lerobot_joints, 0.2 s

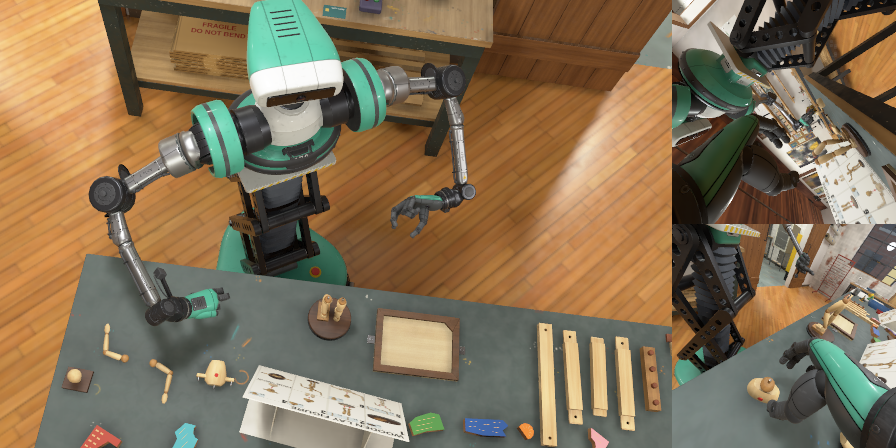R joints -16 68 0 98 113 -83 -79, 280 -346 966, -25 16 -96, 14 98 13, 58, tips 15 10 124, 23 83 126, 6 84 125, -10 40 66, -21 39 59. L joints -23 74 -12 97 -16 78 -27, 315 254 1040, 61 -79 -7, 78 62 -6, 44, tips 15 -17 124, 24 -76 125, 7 -76 125, -10 -41 66, -22 -39 60. Torso joints 408. Base. Camera 980 -490 2926, -36 27 -90, 41 91 11
{"right_j1.pos": -15.9, "right_j2.pos": 68.2, "right_j3.pos": 0.4, "right_j4.pos": 97.6, "right_j5.pos": 113.4, "right_j6.pos": -82.5, "right_j7.pos": -79.5, "right_grip.pos": 61, "right_thumb_x.pos": 14.9, "right_thumb_y.pos": 10.1, "right_thumb_z.pos": 123.9, "right_index_x.pos": 23.3, "right_index_y.pos": 83.5, "right_index_z.pos": 125.6, "right_middle_x.pos": 6.2, "right_middle_y.pos": 83.8, "right_middle_z.pos": 125.1, "right_ring_x.pos": -9.7, "right_ring_y.pos": 40.1, "right_ring_z.pos": 65.8, "right_little_x.pos": -20.9, "right_little_y.pos": 39.1, "right_little_z.pos": 59.4, "left_j1.pos": -22.6, "left_j2.pos": 74.5, "left_j3.pos": -11.7, "left_j4.pos": 97.3, "left_j5.pos": -15.8, "left_j6.pos": 78.3, "left_j7.pos": -26.9, "left_grip.pos": 46, "left_thumb_x.pos": 14.7, "left_thumb_y.pos": -17.3, "left_thumb_z.pos": 124.4, "left_index_x.pos": 24.0, "left_index_y.pos": -76.1, "left_index_z.pos": 125.1, "left_middle_x.pos": 6.5, "left_middle_y.pos": -76.1, "left_middle_z.pos": 125.0, "left_ring_x.pos": -9.9, "left_ring_y.pos": -40.5, "left_ring_z.pos": 65.7, "left_little_x.pos": -21.6, "left_little_y.pos": -38.8, "left_little_z.pos": 59.9, "t1.pos": 408.1, "forward.pos": 0.0, "left.pos": 0.0, "turn_left.pos": 0.0}

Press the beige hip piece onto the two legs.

{"right_j1.pos": -15.5, "right_j2.pos": 66.5, "right_j3.pos": -1.7, "right_j4.pos": 96.5, "right_j5.pos": 111.7, "right_j6.pos": -81.9, "right_j7.pos": -81.3, "right_grip.pos": 61, "right_thumb_x.pos": 15.0, "right_thumb_y.pos": 9.9, "right_thumb_z.pos": 123.9, "right_index_x.pos": 23.3, "right_index_y.pos": 83.6, "right_index_z.pos": 125.6, "right_middle_x.pos": 6.2, "right_middle_y.pos": 83.9, "right_middle_z.pos": 125.1, "right_ring_x.pos": -9.8, "right_ring_y.pos": 40.2, "right_ring_z.pos": 65.5, "right_little_x.pos": -20.6, "right_little_y.pos": 39.1, "right_little_z.pos": 59.6, "left_j1.pos": -22.6, "left_j2.pos": 74.5, "left_j3.pos": -11.7, "left_j4.pos": 97.3, "left_j5.pos": -15.8, "left_j6.pos": 78.2, "left_j7.pos": -26.9, "left_grip.pos": 46, "left_thumb_x.pos": 14.8, "left_thumb_y.pos": -17.3, "left_thumb_z.pos": 124.4, "left_index_x.pos": 24.0, "left_index_y.pos": -76.4, "left_index_z.pos": 125.1, "left_middle_x.pos": 6.5, "left_middle_y.pos": -76.6, "left_middle_z.pos": 124.9, "left_ring_x.pos": -9.9, "left_ring_y.pos": -40.5, "left_ring_z.pos": 64.9, "left_little_x.pos": -20.8, "left_little_y.pos": -38.6, "left_little_z.pos": 59.5, "t1.pos": 408.0, "forward.pos": 0.0, "left.pos": -0.1, "turn_left.pos": 0.0}
